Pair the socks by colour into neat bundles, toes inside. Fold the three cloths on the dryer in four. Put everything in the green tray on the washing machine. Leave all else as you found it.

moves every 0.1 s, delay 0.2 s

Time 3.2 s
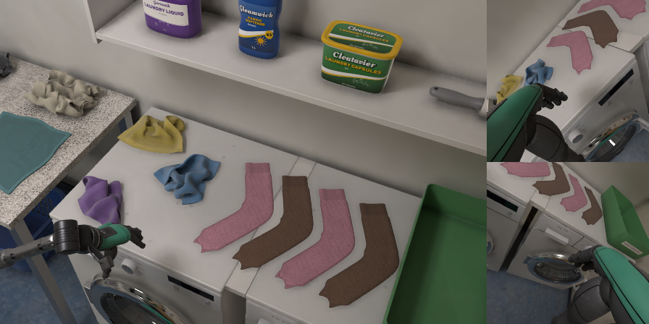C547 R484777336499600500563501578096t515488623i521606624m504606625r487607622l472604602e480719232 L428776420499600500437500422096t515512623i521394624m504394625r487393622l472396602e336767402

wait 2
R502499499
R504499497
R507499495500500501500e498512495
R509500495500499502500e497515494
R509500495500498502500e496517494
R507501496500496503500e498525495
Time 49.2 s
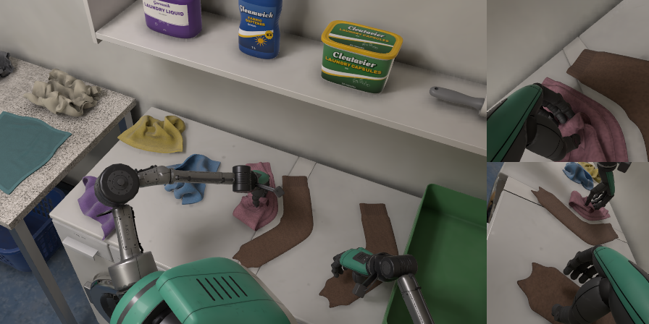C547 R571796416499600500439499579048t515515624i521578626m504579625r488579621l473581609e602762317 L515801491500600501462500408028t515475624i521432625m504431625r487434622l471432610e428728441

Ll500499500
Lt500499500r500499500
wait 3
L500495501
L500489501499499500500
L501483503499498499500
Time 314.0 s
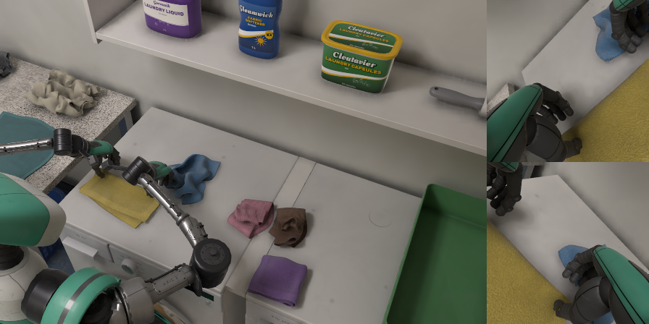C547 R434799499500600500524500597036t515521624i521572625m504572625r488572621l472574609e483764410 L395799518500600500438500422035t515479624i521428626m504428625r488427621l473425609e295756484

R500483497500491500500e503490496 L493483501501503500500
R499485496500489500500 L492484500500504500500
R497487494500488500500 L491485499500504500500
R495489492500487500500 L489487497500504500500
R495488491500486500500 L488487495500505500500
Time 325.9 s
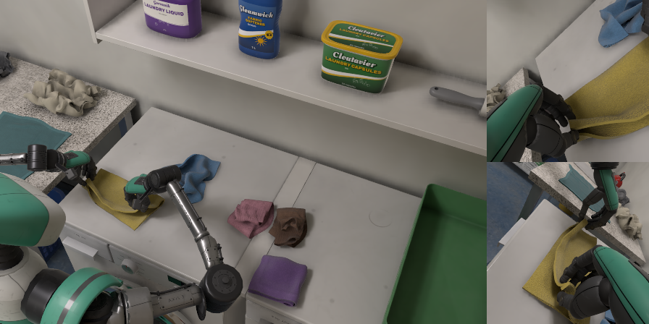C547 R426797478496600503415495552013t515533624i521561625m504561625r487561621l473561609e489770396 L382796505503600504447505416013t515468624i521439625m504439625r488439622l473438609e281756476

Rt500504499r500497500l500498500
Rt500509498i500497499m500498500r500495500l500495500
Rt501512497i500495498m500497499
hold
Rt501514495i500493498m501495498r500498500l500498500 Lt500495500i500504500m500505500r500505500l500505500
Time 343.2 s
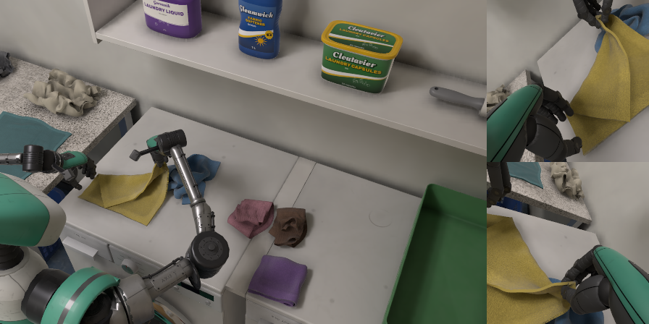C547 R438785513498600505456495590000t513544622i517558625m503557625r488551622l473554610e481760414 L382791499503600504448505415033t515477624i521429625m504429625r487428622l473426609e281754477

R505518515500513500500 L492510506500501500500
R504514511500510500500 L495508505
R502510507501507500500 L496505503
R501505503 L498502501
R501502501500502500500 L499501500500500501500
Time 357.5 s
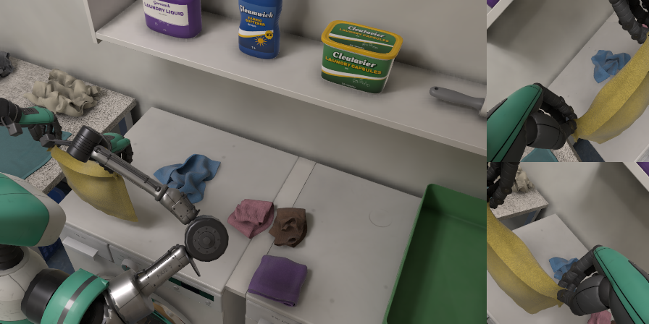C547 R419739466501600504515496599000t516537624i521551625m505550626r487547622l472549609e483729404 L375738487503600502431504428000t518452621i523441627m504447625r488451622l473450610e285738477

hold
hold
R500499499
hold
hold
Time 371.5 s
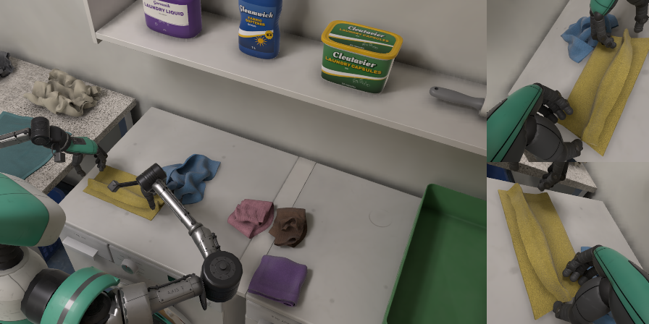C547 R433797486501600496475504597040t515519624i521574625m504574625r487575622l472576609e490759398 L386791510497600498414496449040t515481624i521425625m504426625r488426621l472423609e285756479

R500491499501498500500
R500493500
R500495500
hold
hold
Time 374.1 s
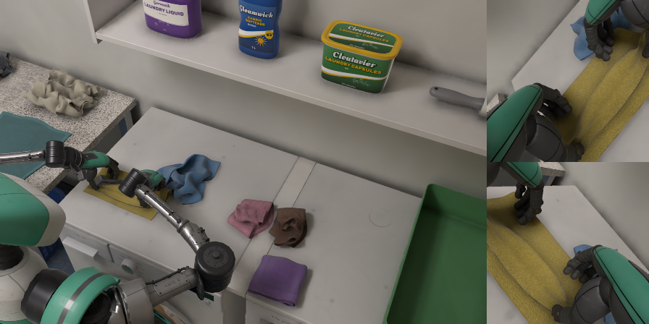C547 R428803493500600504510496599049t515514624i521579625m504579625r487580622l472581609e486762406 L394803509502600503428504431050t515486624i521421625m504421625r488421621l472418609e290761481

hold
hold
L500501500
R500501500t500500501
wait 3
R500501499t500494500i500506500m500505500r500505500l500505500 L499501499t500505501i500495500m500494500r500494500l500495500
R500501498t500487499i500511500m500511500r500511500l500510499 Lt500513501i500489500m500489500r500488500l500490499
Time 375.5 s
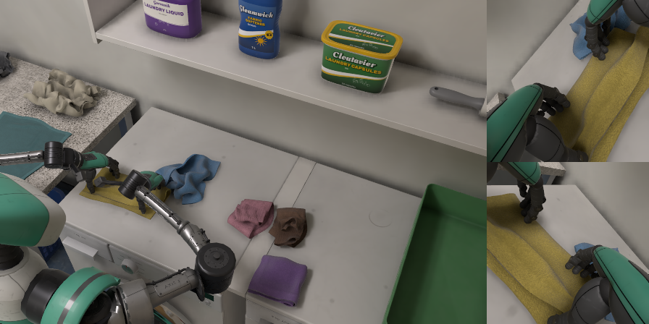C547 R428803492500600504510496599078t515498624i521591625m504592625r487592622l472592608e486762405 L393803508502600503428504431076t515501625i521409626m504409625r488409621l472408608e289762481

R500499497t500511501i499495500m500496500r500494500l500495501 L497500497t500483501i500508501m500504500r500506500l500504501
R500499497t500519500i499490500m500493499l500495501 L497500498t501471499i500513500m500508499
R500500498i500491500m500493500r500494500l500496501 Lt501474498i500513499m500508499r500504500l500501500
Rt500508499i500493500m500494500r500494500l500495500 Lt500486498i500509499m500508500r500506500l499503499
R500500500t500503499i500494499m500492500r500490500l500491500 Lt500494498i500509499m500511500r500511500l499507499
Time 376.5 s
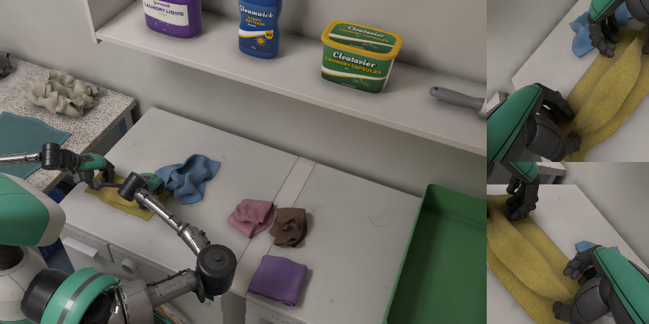C547 R428803490500600504510496599043t515518624i521576625m504577625r487574622l473575609e487762404 L392803507502600503428504431030t515474624i521430625m504429625r488432622l472430609e287761480

Rr500498500l500498500
Ri500499500m500498500r500498500l500498500 Lt500502500
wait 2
Rr500499500l500499500 Lt500502501i500500501
hold
R500497500 L500498499
R500493499 L500494499t499500500i500501500m500501500r500502500l500502500
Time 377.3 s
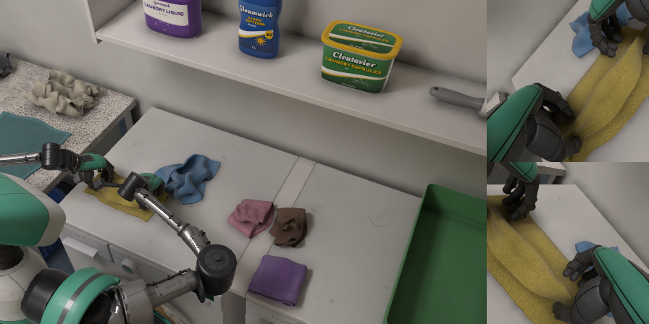C547 R428803491500600504510496599041t515518624i521574625m505575625r487569622l473571609e487762404 L392803507502600503428504431031t515477624i521430625m504431625r488436621l472433609e287761480

R500488499 L499489500499501500500t500499500
R501485499500499500500 L499484500499502500500t500499500i500499500m500498501r500499500l500498500e498491500
R501483499500497500500t500497500i500504500m499505500r500510500l500510500 L498482501500503500500t500505500i500493500m500492501r500487500l500488500
R503482499500495499500t500491500i500510500m499510500r500516500l500516500 L498482502500505500500t500511500i500488500m500487500r500486500l500485500
R503484498500493500500t500486500i500515500m500515500r500515500l500516500 L498485502500506500500t500516500i500485500m500484500r500482500l499480500
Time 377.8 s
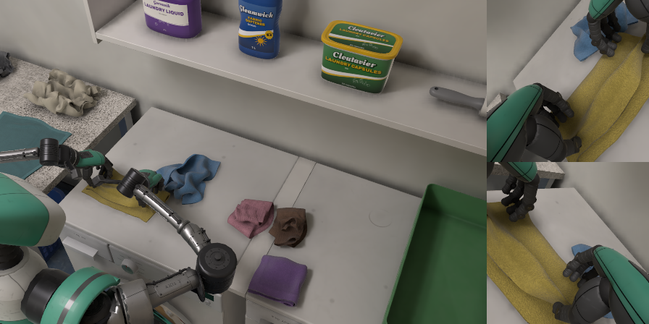C547 R428798490500600504509496599041t515518624i521574625m504574625r487569622l473571609e487761404 L392798507502600502426503432031t515477624i521430626m504431625r488436622l472433609e287760480

R504487498500491500500t500488500i500513500m500512500r500514500l500510499e505492493 L498486503500507499500t500516500i500485500m500485500r500485500l500483499
R503492498500491500500i500507500 L498490502500506499500m500490500r500486500
R503494499500493500500l500504499 L498494502500505500500l501496499
R501497499 L498497501
hold
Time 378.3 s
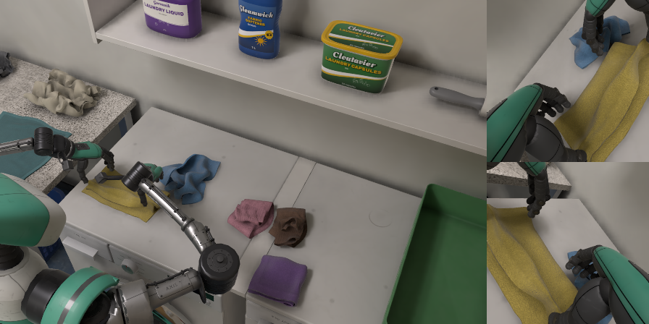C547 R430792490500600504496496600072t515503624i521591625m504591625r487591622l473591609e489757402 L391792508503600502420504440071t515496624i521410626m504410626r488410622l473409609e286757479

hold
hold
R497500501500502500500t500506500i500496500m500496500r500497500l500496501 L498499501500501500500t500496500i500502500m500504500r500504500l500508501
R494500502500504500500t500512500i500491500m500490500r500491500l500490501 L496498502500502500500t500490500i500508500m500509500r500509500l500513501
R490500503500507500500t500507500i500488500m500488500r500489500l500490500 L492497503500503500500t500488500i500511500m500512500r500512500l500513501
R487500504500510500500t500506500i500495500m500495500r500490500l499496499 L489496504500504500500t500489500i500510500m500512500r500512500l500506500
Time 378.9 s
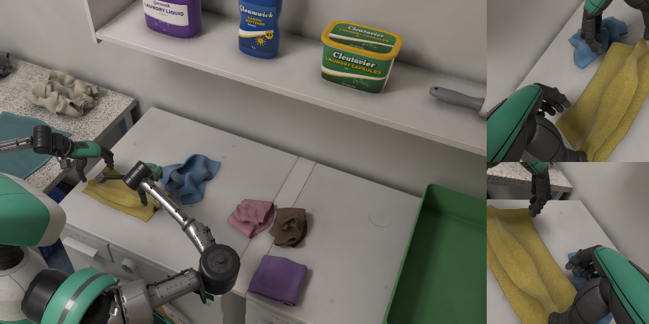C547 R429792490500600504496496600067t515506624i521589625m504589625r487590622l473588609e489757401 L390791509503600502419503442069t515495624i521411626m504411625r488410622l473412609e285757479

R484500505500512500500t500504500i500495500m500496500r500495500l499499499 L487495505501505500500t500497500i500504500m500505500r500505500l500503500
R484501505500513500500t500509500i500496500 L487494505501505500500t500497500i500505500m500503500r500504500
R485501504500512500500t500501500i500498500l500499500 L488495505500505500500t500497500
R486502504500511500500t500507500i500496500m500498500 L489495505500505500500t501492499i500506499m500504499
R488503504500510500500t500498500i500501500m500499500 L490496505500504500500t500499500i500501500m500501500
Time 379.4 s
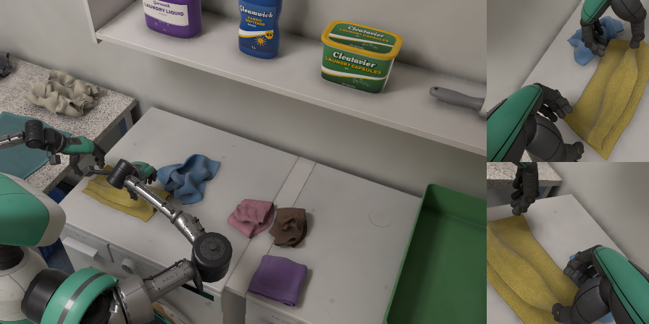C547 R422792492500600503517497599045t515518624i521577626m504578625r487579622l472581609e483757411 L384789511503600502414504449044t515483624i521424626m504424626r488424622l473422609e280756476

R489505503500509500500i500501500 L491496504500503500500t500501500
R490509502500509500500 L492497503500503500500
R491513501500508500500 L493497503500503500500
R493515501500506500500 L494498503500502500500
R495514501500505500500e494502505 L495498502500502500500
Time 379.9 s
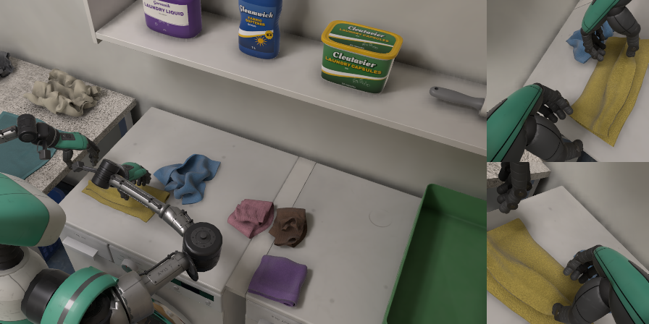C547 R417795493501600503531497595046t515516624i521578626m504577625r487579622l472580609e478757417 L379788513503600502411504454041t515482624i521425626m504425625r488424622l473422609e278756474

R497512501 L496499501
R498507500500502500500
R499505499 L499500500
hold
hold
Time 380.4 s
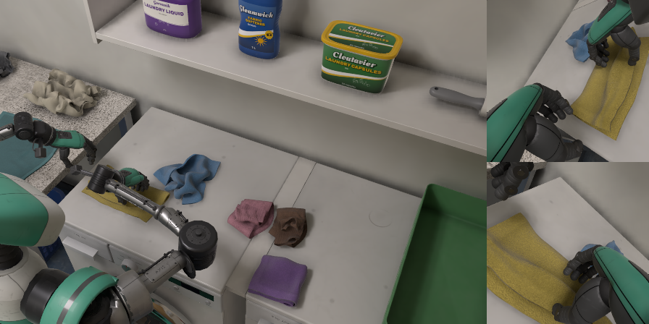C547 R415801494501600503537497593046t515516624i521578626m504577625r487579622l472580609e476759420 L378787514503600502410504456042t515482624i521425626m504425625r488424622l473422609e276755473

hold
Rt500502500i500497500m500497500r500497500l500496500
Rt500504500i500495500m500495500r500494500l500494500
Rt500504500i500495500m500495500l500494500
Rt500504500i500495500m500495500r500494500l500494500
Rt500503500i500495500m500495500r500494500l500495500
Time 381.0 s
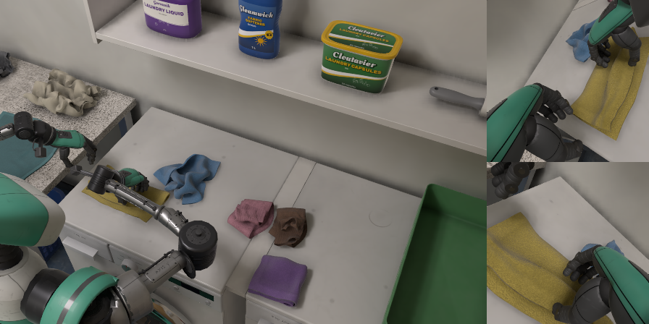C547 R415801494501600503537497593040t515518624i521574626m504574625r487575622l473576609e475759420 L378787514503600502410504456042t515482624i521425626m504425625r488424622l473422609e276755473

Rt500503500i500494500m500495500r500494500l500495500
Rt500503500i500494500m500495500r500494500l500495500
Rt500504500i500494500m500495500r500494500l500495500
Rt500504500i500494500m500495500r500494500l500495500
Rt500504500i500494500m500495500r500494500l500495500
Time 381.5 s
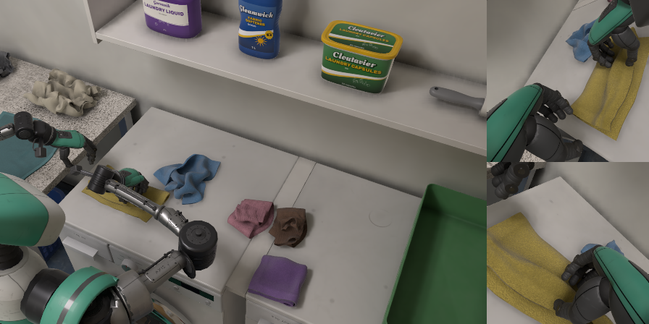C547 R415801494501600503537497593029t515523624i521566626m504567625r487566622l473568609e475759420 L378787514503600502410504456042t515482624i521425626m504425625r488424622l473422609e276755473

Rt500504500i500494500m500495500r500494499l500495500
Rt499504500i500494500m500495500r500494499l500495500
Rt499504500i500494500m500495500r500494500l500495500
Rt500505500i500493499m500495500l500495500
Rt500505500i500493499m500495500r500495500l500495500
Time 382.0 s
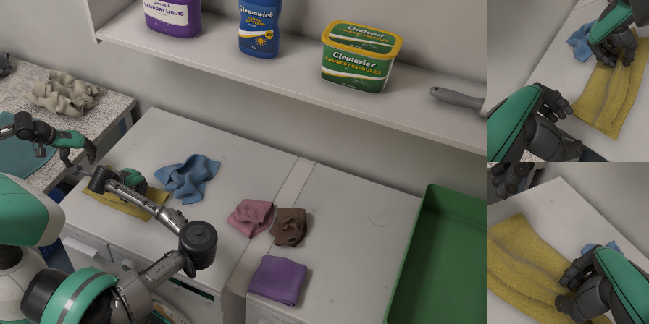C547 R415801494501600503537497593013t515529624i521556626m504558625r487556621l473559609e475759420 L378787514503600502410504456042t515482624i521425626m504425625r488424622l473422609e276755473

Rt500505500i500494499m500495500r500494500l500495500
Rt500505500i500495499m500495500l500495500
Rt500506500m500494500r500497500l500495500
Rt500508500
Rt501512497i499493498m500497498
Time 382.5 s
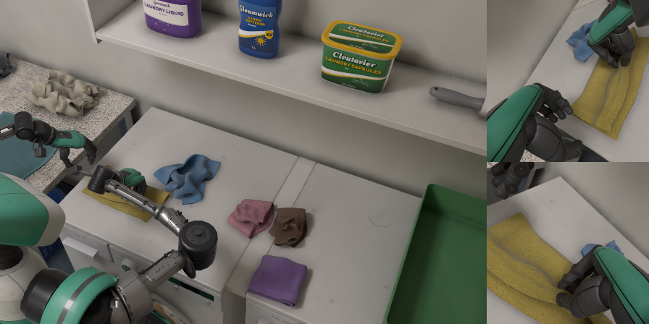C547 R415801494501600503537497593003t515533625i521550626m504551626r487548622l472552609e475759420 L378787514503600502410504456042t515482624i521425626m504425625r488424622l473422609e276755473

Rt503528489i498485493m501492495
Rt505540480i497477489m501488493
Rt505542477i496476487m502487493
Rt504541478i495477488
Ri496477488m499488493
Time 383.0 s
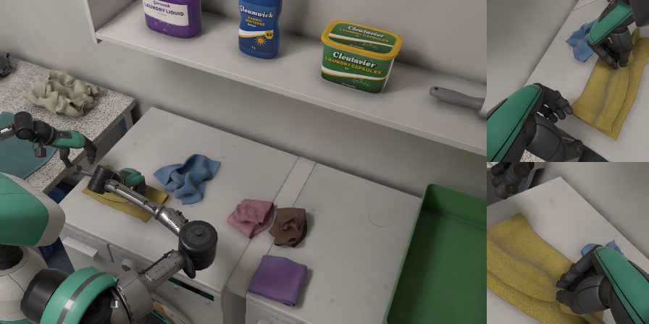C547 R415801494501600503537497593000t517536625i523550626m505549626r487547622l473549609e475759420 L378787514503600502410504456042t515482624i521425626m504425625r488424622l473422609e276755473

hold
hold
R500498500499500500500
R500497500498500500500
R500494500497500501500
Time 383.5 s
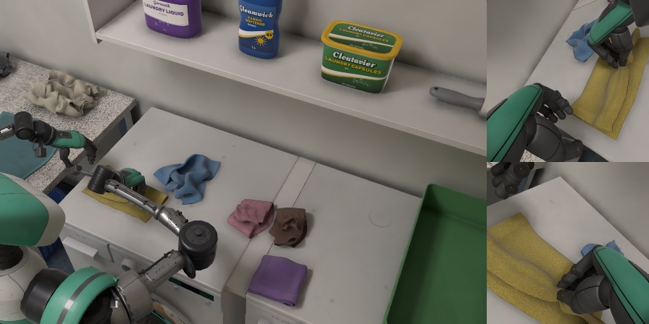C547 R415801494501600503537497593000t516537625i522550626m504548626r487547622l473549609e475759420 L378787514503600502410504456042t515482624i521425626m504425625r488424622l473422609e276755473

R499492499495500502500
R500490499494501503500
R500489499493501503500
R500490500494500502500
R499491500494500502500
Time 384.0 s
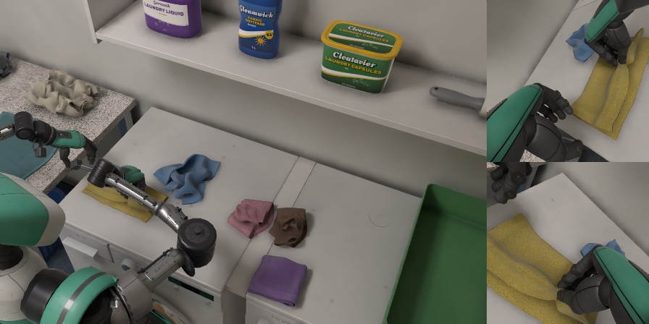C547 R415798493499600496538504593000t516537625i522550626m505548626r487547622l473549609e475758421 L378787514503600502410504456042t515482624i521425626m504425625r488424622l473422609e276755473

R499493499496500502500
R500495499497500501500
hold
R500498500
hold
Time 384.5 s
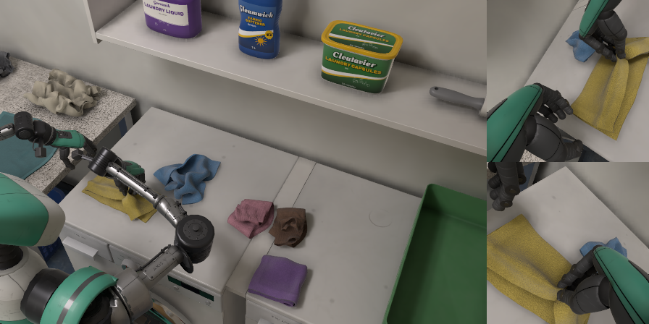C547 R414794493495599488538513592000t516537625i522550626m505548626r487547622l473549609e473756422 L378787514503600502410504456042t515482624i521425626m504425625r488424622l473422609e276755473

hold
hold
hold
hold
hold
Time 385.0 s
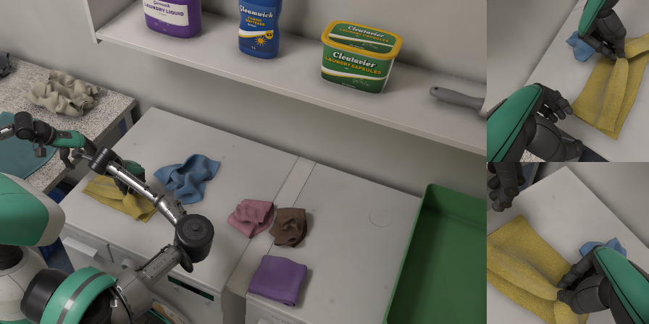C547 R414794493495599487538513592000t516537625i522550626m505548626r487547622l473549609e473756422 L378787514503600502410504456042t515482624i521425626m504425625r488424622l473422609e276755473

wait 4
R500500498499501501500
R499501496498502502500
R499501495497502502500
R499501495498502501500
hold
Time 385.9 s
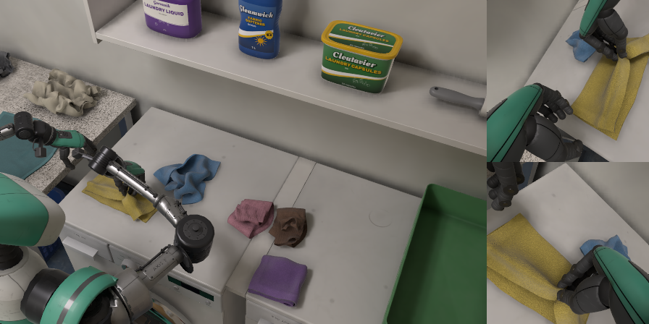C547 R414794492493599485539516591000t516537625i522550626m505548625r487547622l473549609e473757422 L378787514503600502410504456042t515482624i521425626m504425625r488424622l473422609e276755473

R499500499499501500500
R500500500
hold
hold
R499499497
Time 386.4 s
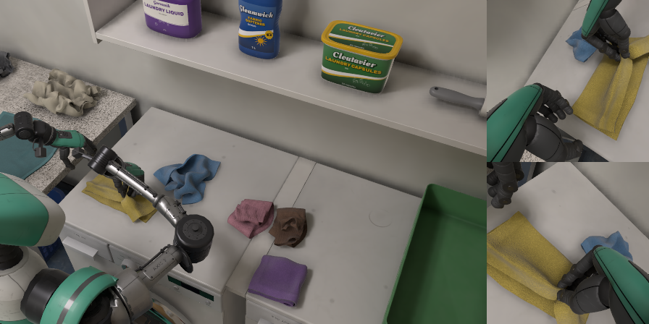C547 R414794491493598484541518590000t516537625i522550626m505548625r487547622l473549609e473757422 L378787514503600502410504456042t515482624i521425626m504425625r488424622l473422609e276755473

R499498496501499500500t503531485i498484492m500495496r500505501l498505501
R499496495502498499500t500505496i499505499m499512500r500514501l497517502
R500494495503497499500t499482500i500522500m500523501r499523501l499525501
R500492496504496499500t500476501i501525500m500526501r500524500l502524499
R501491496504495499500t500478500i500522499m500518499r501514499l502514498
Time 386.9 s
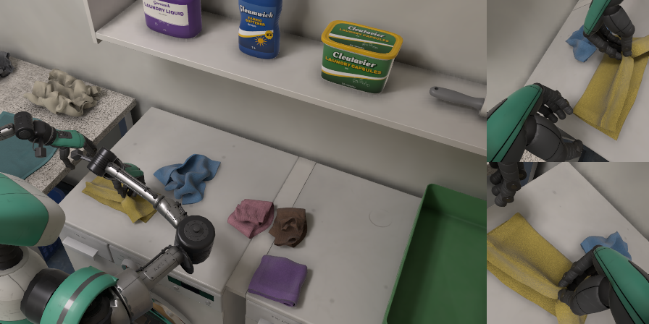C547 R414794490494599486539516591002t514538623i520555626m504555625r487557623l470560611e474757422 L378787514503600502410504456042t515482624i521425626m504425625r488424622l473422609e276755473

R502491497504494498500t500491499i500509499m500509499r501509499l501507499
R503491497503494498500t500499500i500502500r500504499
R503491497503494499500
R503491497503494499500
R503492497502494499500
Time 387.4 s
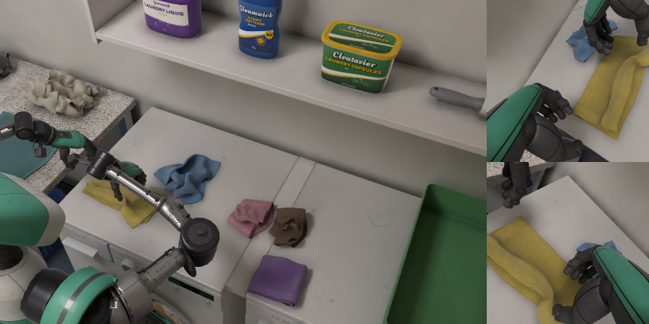C547 R415789488497600492531509595047t515515624i521578625m504578625r487578622l472580610e476756419 L378787514503600502410504456042t515482624i521425626m504425625r488424622l473422609e276755473

R503493497502494500500
R503495498501496500500
R502496499501497500500
hold
hold
